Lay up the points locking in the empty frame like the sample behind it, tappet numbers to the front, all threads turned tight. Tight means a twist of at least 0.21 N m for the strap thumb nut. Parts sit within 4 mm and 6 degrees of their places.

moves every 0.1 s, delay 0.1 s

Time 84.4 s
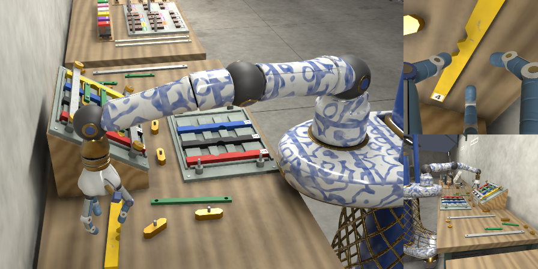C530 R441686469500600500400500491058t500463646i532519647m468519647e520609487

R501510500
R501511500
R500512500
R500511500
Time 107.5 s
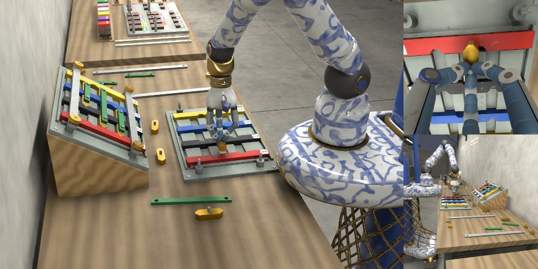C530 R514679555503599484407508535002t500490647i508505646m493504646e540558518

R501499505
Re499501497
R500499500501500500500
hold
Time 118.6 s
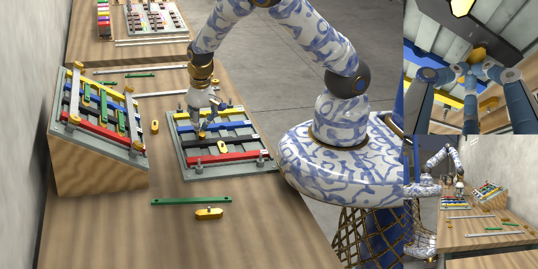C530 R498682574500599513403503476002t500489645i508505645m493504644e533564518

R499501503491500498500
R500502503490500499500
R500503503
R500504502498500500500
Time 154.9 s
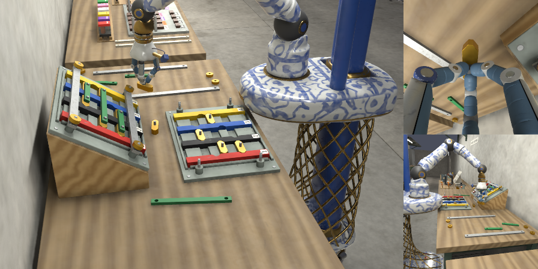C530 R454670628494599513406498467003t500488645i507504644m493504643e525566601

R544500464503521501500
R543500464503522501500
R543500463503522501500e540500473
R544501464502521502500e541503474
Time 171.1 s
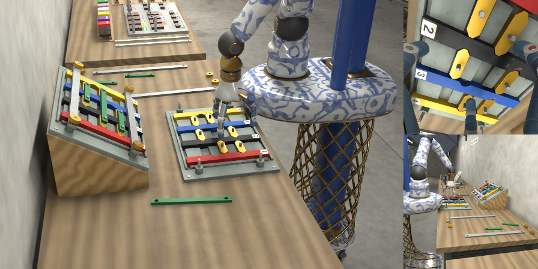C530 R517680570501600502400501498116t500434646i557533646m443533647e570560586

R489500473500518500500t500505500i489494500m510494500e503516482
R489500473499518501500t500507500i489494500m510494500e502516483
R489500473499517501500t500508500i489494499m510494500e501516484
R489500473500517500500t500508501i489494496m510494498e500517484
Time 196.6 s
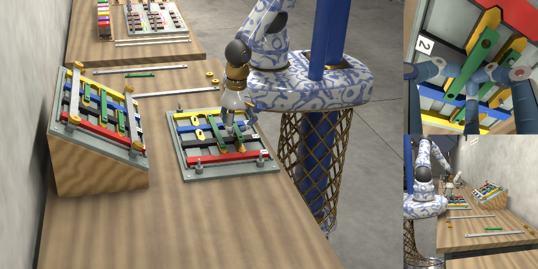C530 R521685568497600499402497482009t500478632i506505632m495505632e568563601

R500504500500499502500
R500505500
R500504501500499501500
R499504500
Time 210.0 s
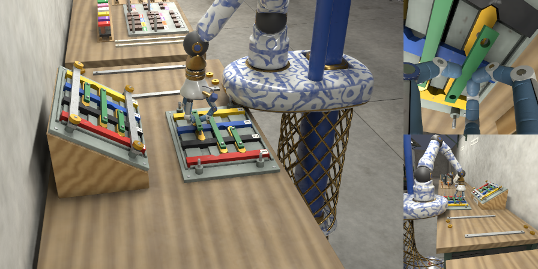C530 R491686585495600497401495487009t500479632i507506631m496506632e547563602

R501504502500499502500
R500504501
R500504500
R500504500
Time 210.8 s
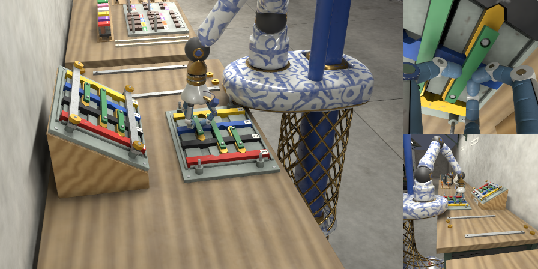C530 R491690586497600498401497485009t500479632i507506631m496506632e544566600

R499502500501500495500
hold
hold
hold
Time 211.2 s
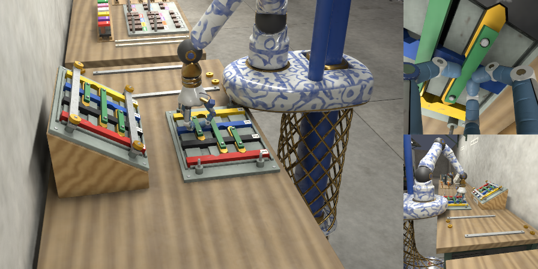C530 R491691586503600499401503485009t500479632i507506631m496506632e542567599

Rt500509496i491494493m509491491
R500501500t500503499i497498498m503497498
R500500500t500499500i501500500m499500500
Rt500499499i501501500m499501500
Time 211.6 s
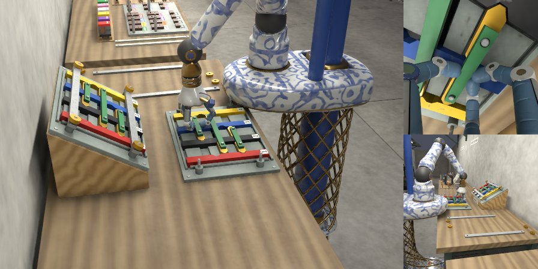C530 R491691586503600499401503485011t500477633i508506632m495506632e542567599

R501498501t500499499i502501500m498501500
R501496501t500498499i502501500m498501500
R501493500t500494501i507504500m492503500
R501492500t500496500i509504500m487505500
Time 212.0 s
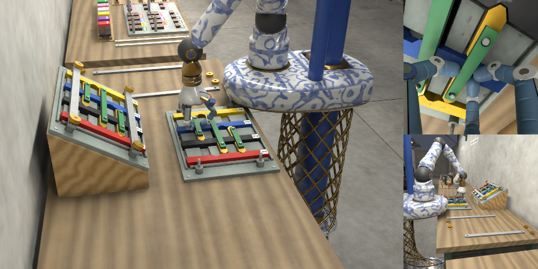C530 R491690586503600499401503485015t500475632i510507632m493508632e542566599

R501492501t500499500i508503501m489504500
R501492501t500503500
R501493500t500505500m497500500
R501495500
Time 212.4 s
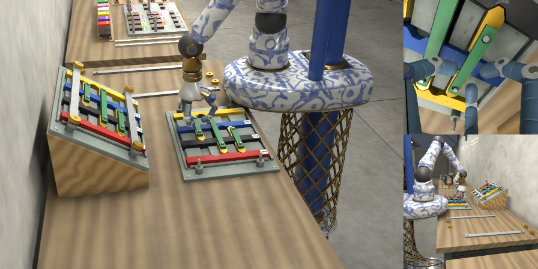C530 R492686586503600499401503485030t500475633i518511632m481512632e544564601

R500497500t500503500
hold
hold
hold
R499497504500503500500t500494500i506503500m495503500
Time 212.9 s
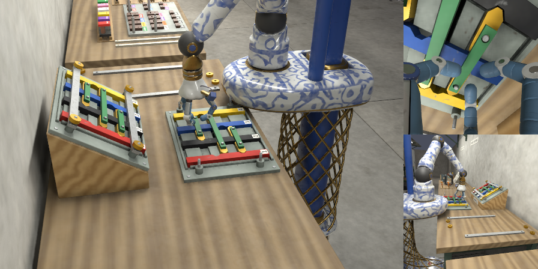C530 R492685586503600499401503485028t500478633i519511632m481511632e544564602

R497493511501506500500t500489501i510506501m491505501e504497502
R492490525501514500500e501494506
R486490538501523501500i505503501m495503501e496492510
R482493549501529501500e490493510
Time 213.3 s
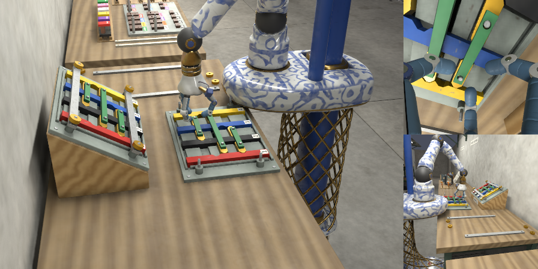C530 R490682594503600499400503501047t500468634i527516633m473515633e544561605

R481497555501532500500e485497508
R480500557502533500500
R480500558502533500500
R480500557501534500500
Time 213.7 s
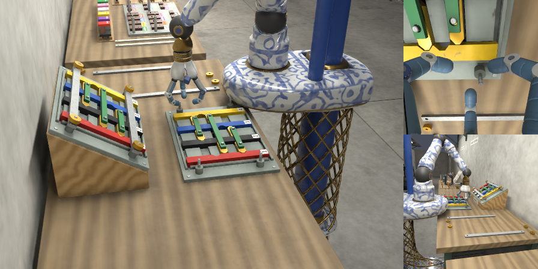C530 R483681614502600499409502542049t500467634i528516634m472516633e538560607

R480500557501534501500e473507505
R480500557502533501500e471510504
R481500556502533501500e469511507
R482500552501531500500e469512508
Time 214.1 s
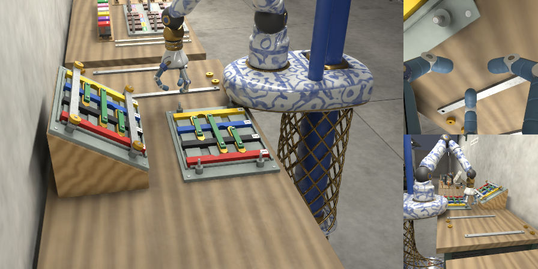C530 R473681642501600500446501584049t500467634i528516634m472516633e522564612

R485500546501526500500e472512508
R489500530501517501500e481508506
R495500516501509501500e491504503
hold
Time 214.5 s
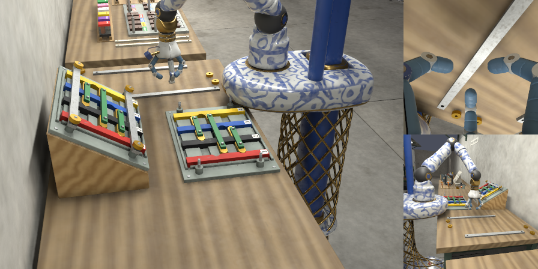C530 R468681659500600500477500597049t500467634i528516634m472516633e513567615

R499500501
R499500500500500500500
hold
R500500500
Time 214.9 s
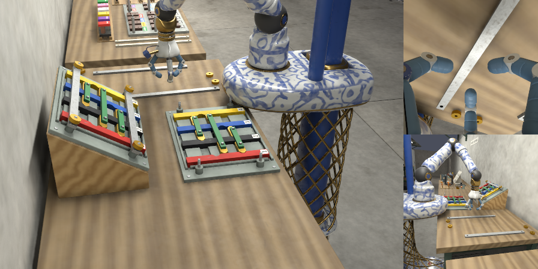C530 R468681660500600500479500598049t500467634i528516634m472516633e513568615

R500506503
R499512506
R498515508
R498515507
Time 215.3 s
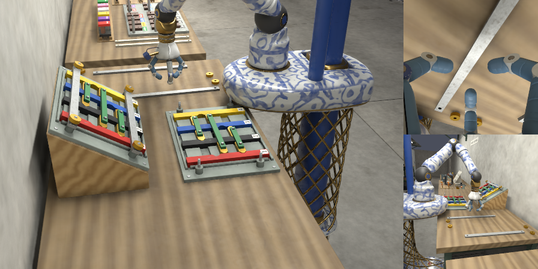C530 R468684661500600500479500598049t500467634i528516634m472516633e511569615

R499514506
R499514505
R499515504500499500500
R499514503
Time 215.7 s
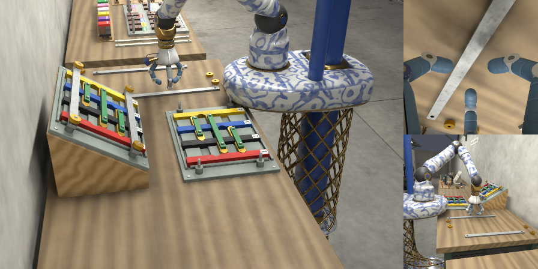C530 R467691664500600500479500598049t500467634i528516634m472516633e504574618

R500513501
R500512501
R500510500
R500507500
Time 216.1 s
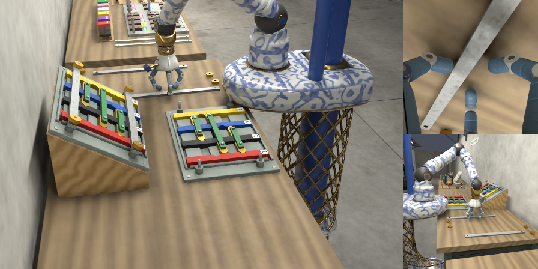C530 R467697665500600501478500598049t500467634i528516634m472516633e501576619

R500504500
hold
Rm499501501
R500502500499500500500i501501501
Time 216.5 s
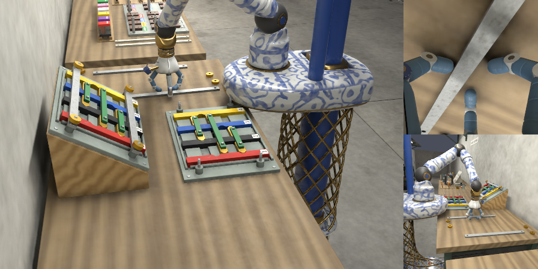C530 R467698665500600501478499598049t500467634i528516633m472516633e500577619

hold
Ri501501502m499501502
R500502500500500500500t500503499i498499500m503499500
Rt500505499i496498500m505498500
hold
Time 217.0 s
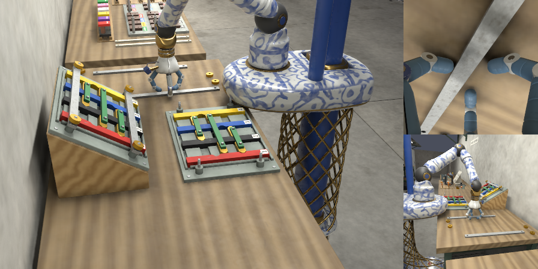C530 R467698665500600500478500598047t500468633i528516633m473516633e500577619

R500502500t500499500i496498500m504498500
R500502500i496497500m504497500
R500503500i496498500
Ri496498501m504498501
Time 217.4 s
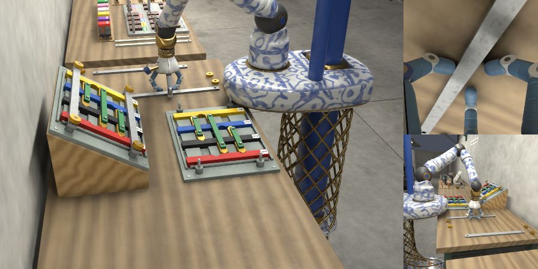C530 R467698665500600500478500598039t500469633i523513632m478513632e500577619

R500503499i496498501m503498501
Rm503498501
R500504499i496498501m503498501
Ri497498501m503498501
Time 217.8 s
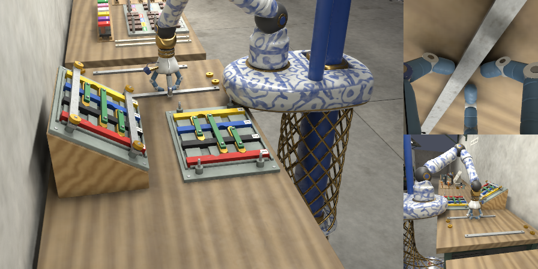C530 R467698665500600500478500598033t500469632i519511632m482510632e500577619

Ri497498501m503498501
Ri497498501m503498501
Ri497498501m503498501
Ri497498501m503498501
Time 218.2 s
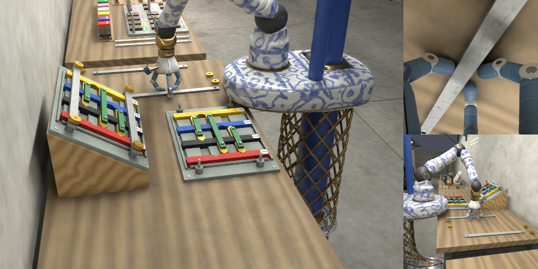C530 R467698665500600500478500598027t500469632i515509632m486508631e500577619

Ri497498501m503498501
Ri497498501m503498501
Ri497498501m503498501
R500504499i497498501m503498501
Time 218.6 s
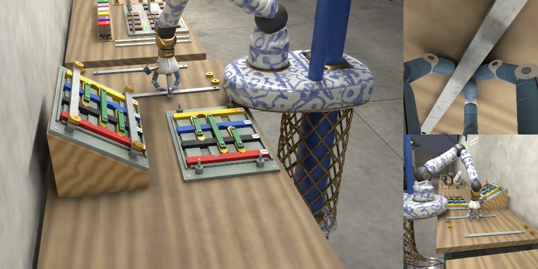C530 R467698665500600500478500598022t500469632i512507632m489506631e500577619

Rt500498502i497498501m503498501
Ri501501501m503498501
Rm503498501
Rm503498501
R500504499m503498501
Rm503498501
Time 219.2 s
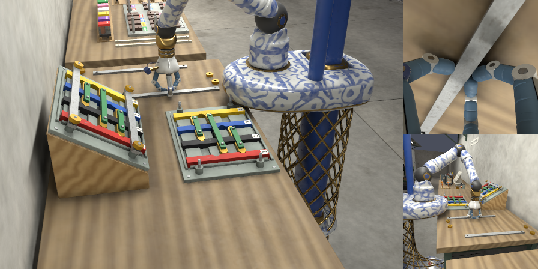C530 R467698665500600500478500598017t500469632i510506632m494504632e500577619

R500504499t500501501i497498498m503498498
Rt500508498i489494492m510494491
Rt500515494i483490485m516490484
Rt500516494i482489483m518489482
Rt500515494
hold
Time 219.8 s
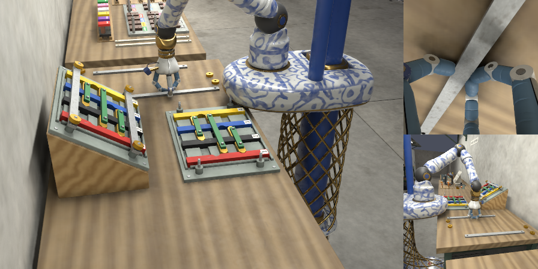C530 R467699665500600500478500598013t500471631i507504630m496504630e500577619

Ri483490485
R500504501
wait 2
R500497501
R500493501
R500481501i483490483m517488482
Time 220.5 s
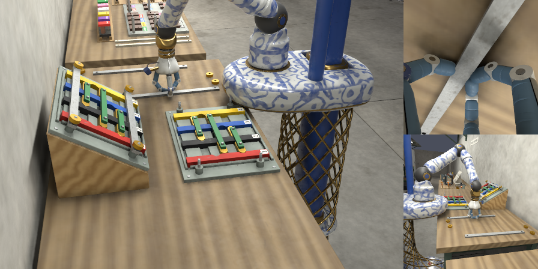C530 R467698665500600500478500598013t500471632i507505631m496505631e500576619

R500471500
R501474500
R500482500
R500490500
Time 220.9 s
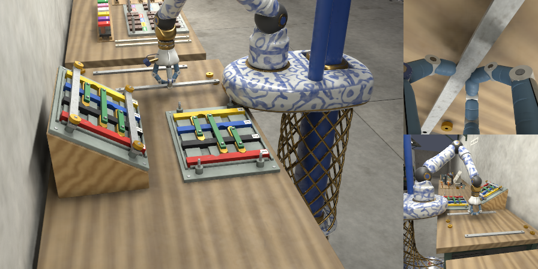C530 R467689665500600500478500598013t500471632i507505631m496505631e506570619

hold
hold
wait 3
R500499500
hold
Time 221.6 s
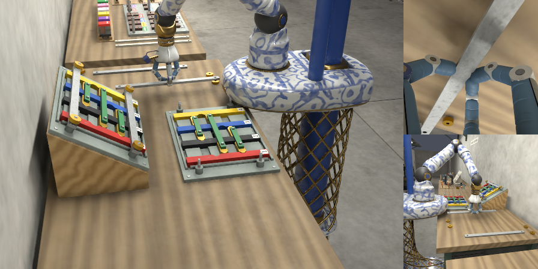C530 R467688665500600500478500598013t500471632i507505631m496505631e506570619

hold
hold
R501495500500498500500
R501491500500495500500
R501482500500487501500e510490502
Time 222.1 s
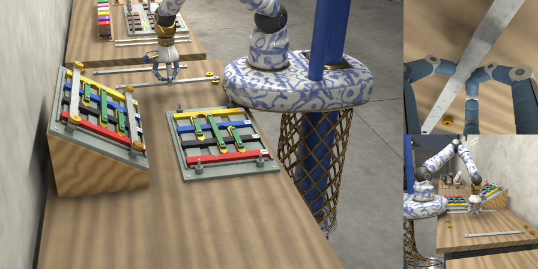C530 R467687665500600500476500597013t500471632i507505631m496505631e507569619

R502474498499479501500e517483504
R507472491500472501500
R514476483500469501500
R523485471500467501500
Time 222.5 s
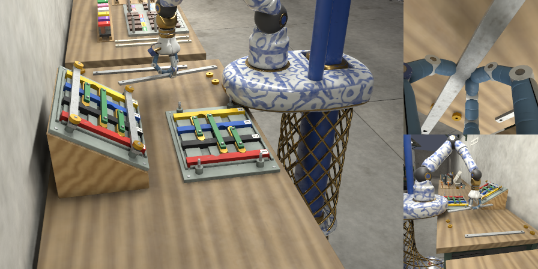C530 R468678663499600500450499587013t500471632i507505631m496505631e514563620

R529493461500467501500
R530497455500467501500
R527498453500467501500e535487501
R524498452501467501500e531493499
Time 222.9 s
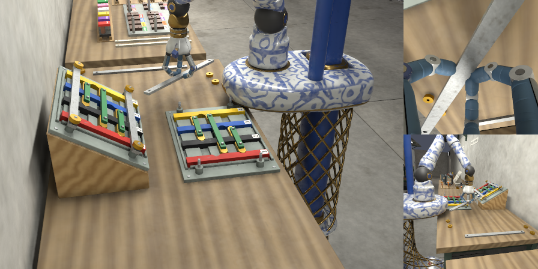C530 R479675647497600500415498552013t500471632i507505631m496505631e531553623

R521499451501468501500
R517498451500469500500
R513498451500472500500
R508498450500479500500
